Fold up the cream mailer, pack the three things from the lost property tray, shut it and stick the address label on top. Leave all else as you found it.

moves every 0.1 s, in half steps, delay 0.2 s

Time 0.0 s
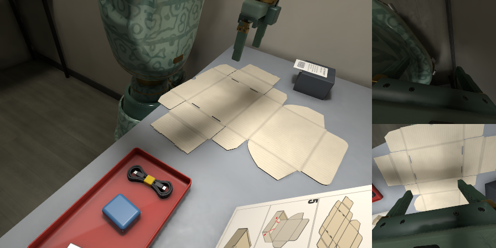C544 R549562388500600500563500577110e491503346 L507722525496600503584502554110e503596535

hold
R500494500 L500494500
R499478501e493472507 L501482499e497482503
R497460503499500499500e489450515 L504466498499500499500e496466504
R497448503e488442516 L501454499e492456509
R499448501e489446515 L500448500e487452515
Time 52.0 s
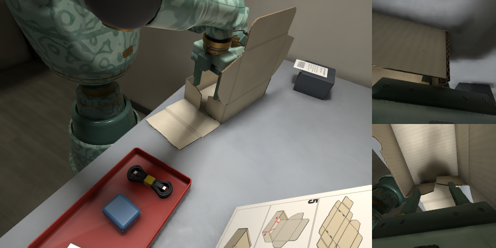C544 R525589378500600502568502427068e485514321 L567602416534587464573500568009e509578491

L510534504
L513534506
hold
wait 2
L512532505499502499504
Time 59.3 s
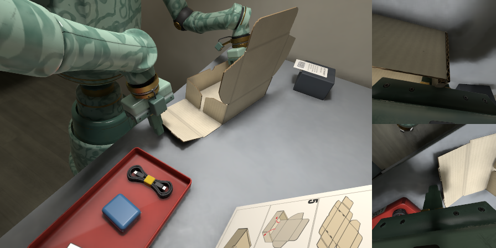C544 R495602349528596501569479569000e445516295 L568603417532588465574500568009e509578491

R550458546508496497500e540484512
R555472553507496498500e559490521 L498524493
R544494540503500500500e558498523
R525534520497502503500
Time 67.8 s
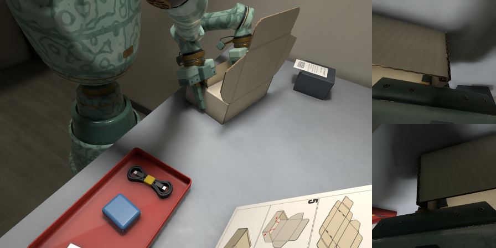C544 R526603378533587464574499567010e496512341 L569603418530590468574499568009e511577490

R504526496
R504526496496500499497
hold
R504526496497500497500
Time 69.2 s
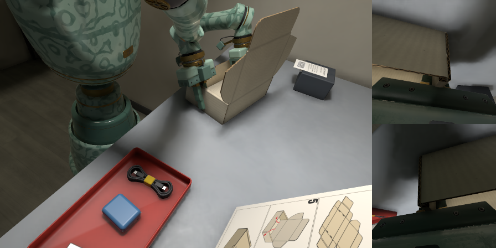C544 R526603378534587464574499568009e496512340 L569603418530590468573499568009e511577490

R501524493496500499504
R504520496
R506518497
R506520497
R504524496
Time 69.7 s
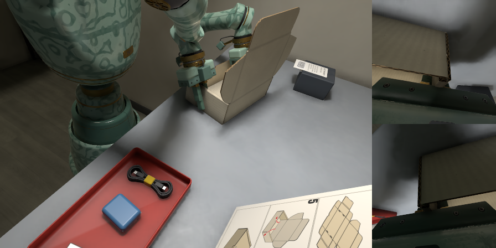C544 R526603378533587465574499568013e496512341 L569603418530590468573499568009e511577490

R504526496
hold
hold
R504512496491500498511 L501518496494500495515
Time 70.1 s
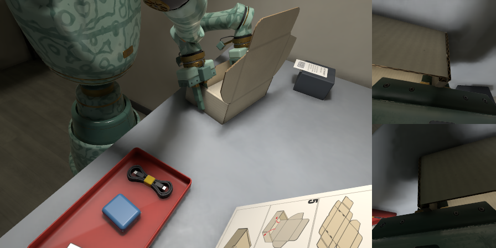C544 R526604378533588466574499568013e495513340 L569603418530590468574499568009e511577490

R503500497 L500506497
R503488497493500496500 L500494497
R503472500 L501478499
R496448504503500503500 L497450503500500500500
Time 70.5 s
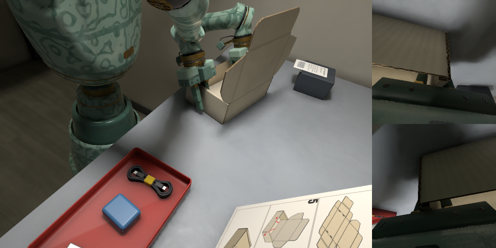C544 R527602378533587464573500568024e496511341 L569603418531589467574500568024e511578490

R489428506510500509500 L493426510506500505500
R486420506512500514500 L492418515509500508500
R482424502513500515522 L498418517509500511500
R456446468524494524500 L530430527515500516500
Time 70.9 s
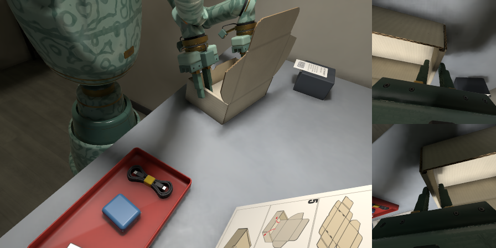C544 R525588379529591469573500568024e493501336 L568589419528591470574500568024e516573489

R429470427531486534500 L563444538522500520500
R423490400530484533500 L576448542525500523500e580394495
R430502393522484523500 L574450543525500523476e572386498
R438512390512484514500 L561458540519498518500e554402495
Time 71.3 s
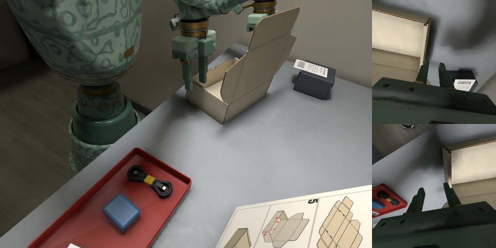C544 R513580366511599489568501574046e475497314 L578576426515598484574500567024e532556487

R448522382505486507500 L542470528513498512500e534430493
R453526379502486504500 L522484515507500507500e515462495
R455528378501486501500e382534452
R456528379500486500500e375550459
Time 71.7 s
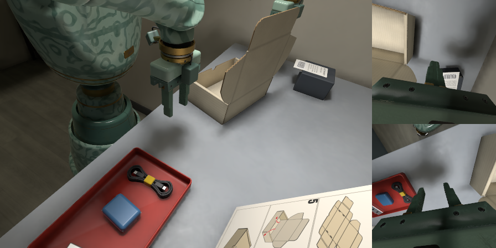C544 R501583342506600496559500581046e450500298 L588569432504600495573500568000e540540486

R455528383499486499500e387550476
R464520405497488500500 L500500500
R474516436499492501500
R487510467
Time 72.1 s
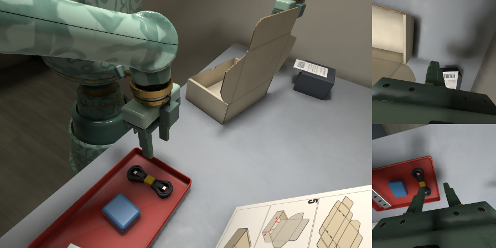C544 R492588318507600497550499586046e427508292 L588569432505600495574500568000e540540486

hold
hold
R500500500
hold
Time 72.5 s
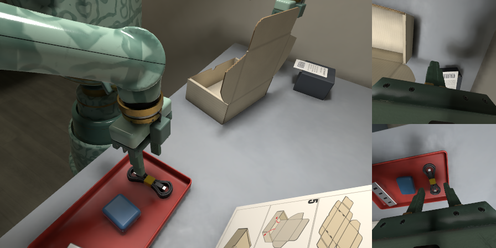C544 R490589314506600497549500587046e424509292 L588569433505600495574500568000e540540486

hold
R499500499
R497498500
hold
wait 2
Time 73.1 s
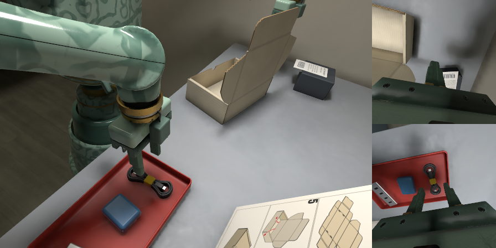C544 R490589314506600496549500587046e423509292 L588569433505600495574500568000e540540486

R501534493500498500500
R504564487500496500500
R504564490
R503546497
R501532501
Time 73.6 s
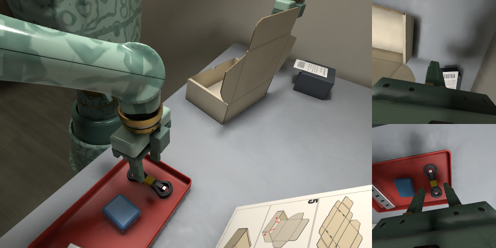C544 R490598312506600497548500588046e427512292 L588569433505600495574500568000e540540486

R501522501
R501510499
hold
hold
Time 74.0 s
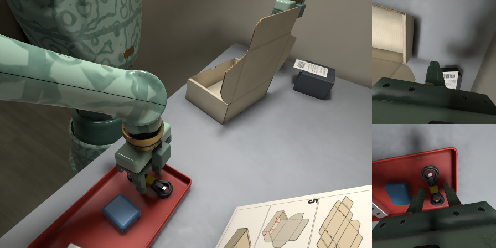C544 R491604312506600497548500588046e429513292 L588569433505600495574500568000e540540486

R499500501500500500495
hold
R500500500500500500495
hold
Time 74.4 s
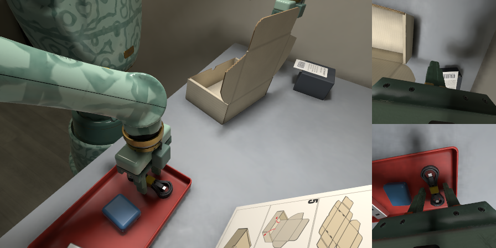C544 R491604312506600497548500588041e429513292 L588569433505600495574500568000e540540486

R500498500500500500495
hold
R500500500500500500495
hold
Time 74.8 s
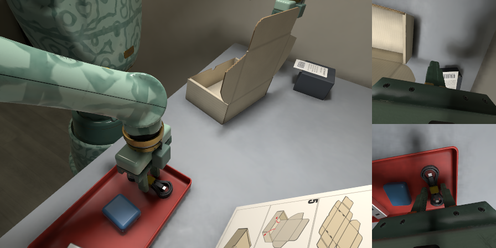C544 R491604312506600497548500588033e429513292 L588569433505600495574500568000e540540486

R497500500500500500495
hold
R500500500499500499495
hold
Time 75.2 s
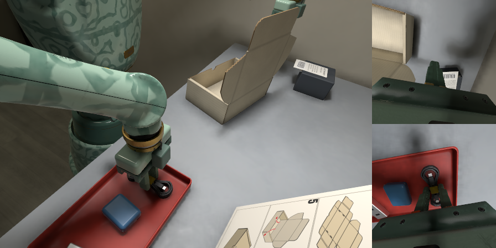C544 R491604312506600497548500588023e428513292 L588569433505600495574500568000e540540486

R500500500500500500495
hold
R500500500500500500495
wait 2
R506456517500502500500
R516416536500506500500
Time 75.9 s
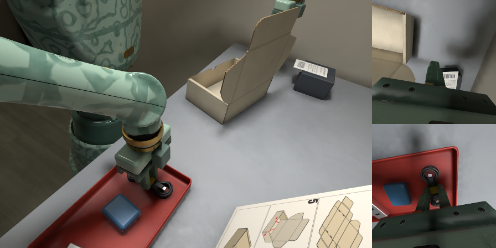C544 R491604312506600496548500588019e429513292 L588569433505600495574500568000e540540486

R530412562500510500500
R544428586500512503500e571466511
R551442601500514503500e597464521
R554452606499516501500
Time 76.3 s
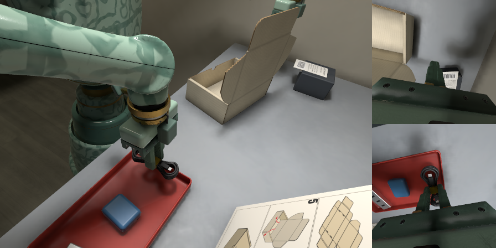C544 R496589322506600496552500585019e436507293 L588569433505600495574500568000e540540486

R553462614500518500500
R554474616501518499500
R552484618501516499500
R555492618501516499500
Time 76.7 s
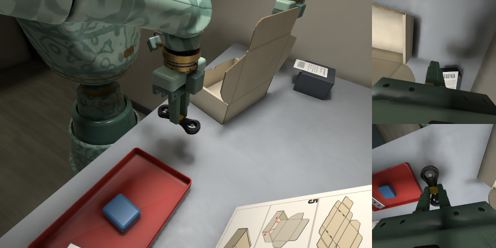C544 R508580345505600494563502578019e459502301 L588569433505600495574500568000e540540486

R562496613501512499500
R572498609503510497500
R582500600503506497500
R594502593501504499500
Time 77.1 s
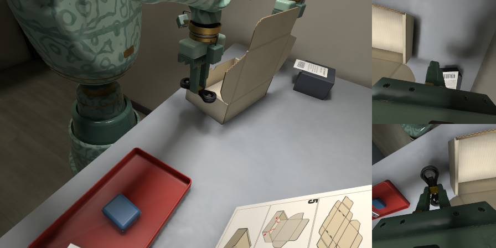C544 R521578370504600494571502571019e481503319 L588569433505600495574500568000e540540486

R599502590
R600502589501502499500
R599506587
R596510582
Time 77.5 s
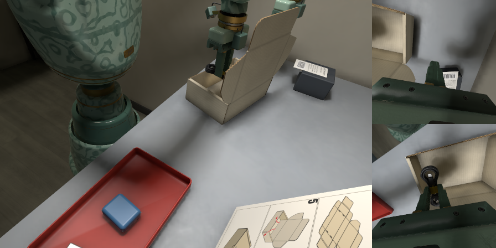C544 R540578390503600494573502568019e496506342 L588569433505600495574500568000e540540486

R575514560501500496500
R551516539
R528512514
hold
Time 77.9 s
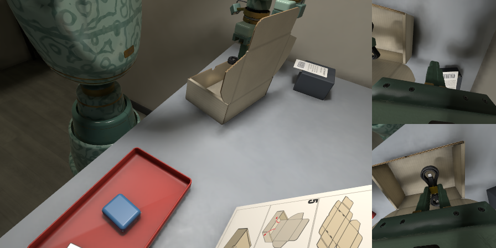C544 R558581406504600494574501568019e501512366 L588569433505600495574500568000e540540486

R504500496
hold
hold
R501544499
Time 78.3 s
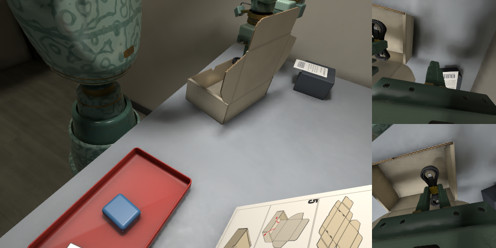C544 R560582407505600495573500568019e501512367 L588569433505600495574500568000e540540486

R503584497
R501594499
R501580499
R500556500
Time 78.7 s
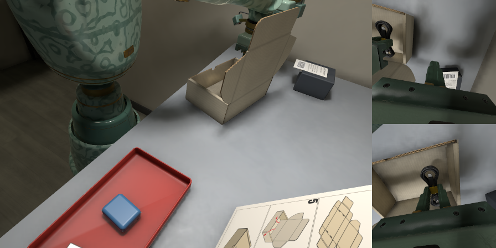C544 R560593407504600495573501568019e501521370 L588569433505600495574500568000e540540486

R500532500501500499514
R500514500
hold
R500500500
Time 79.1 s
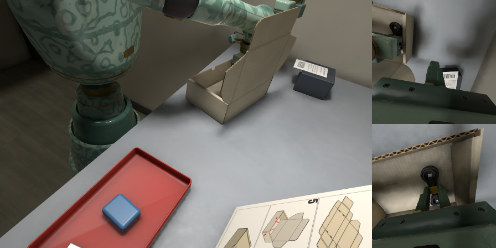C544 R560604407505600495573500568033e500527372 L588569433505600495574500568000e540540486

hold
hold
R499454501
R496410502
R496390502
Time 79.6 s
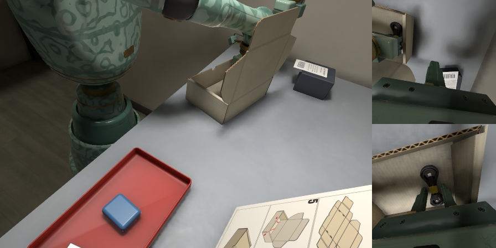C544 R560601407505600495573500568033e500525371 L588569433505600495574500568000e540540486

R489398498499500501531
R460434469e497450429
R426474438500498500500e485468380
R407492418500498500500e470476364
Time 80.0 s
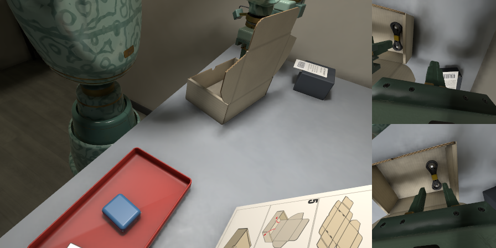C544 R557582405505600494573500568064e501511361 L588569433505600495574500568000e540540486

R400492414499498501500e460478377
R400494417500498503500
R400496417500498503500
R401496415499498501500
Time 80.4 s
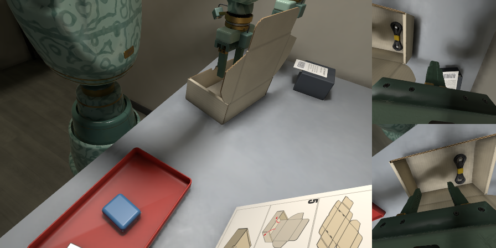C544 R536580388506600495572499569064e492506334 L588569433505600495574500568000e540540486

R401496415499498501500
R407498412500496503500
R415504409
R426508400499496501500
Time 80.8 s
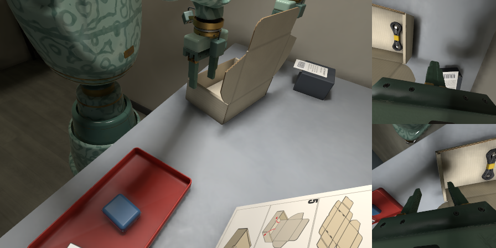C544 R516579370506600495571499571064e476503313 L588569433505600495574500568000e540540486

R434514391499496501500
R442516385499496501500
R448518385499496501500
R448518385499496501500
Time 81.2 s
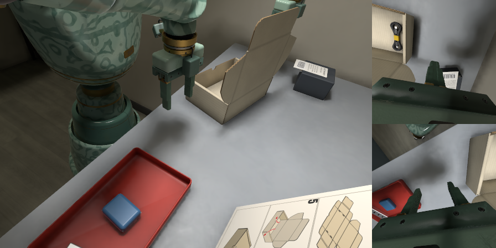C544 R501581348506600495568499573064e453503298 L588569433505600495574500568000e540540486

R448518382499494501500
R449518383
R449518383500496500500
R449518383500494500500
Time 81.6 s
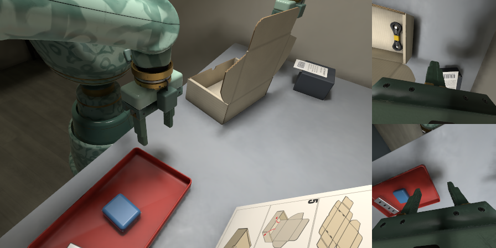C544 R490585323506600495566500575064e428507292 L588569433505600495574500568000e540540486

R448518388
R459514408497496500500
R472510436
R486506465
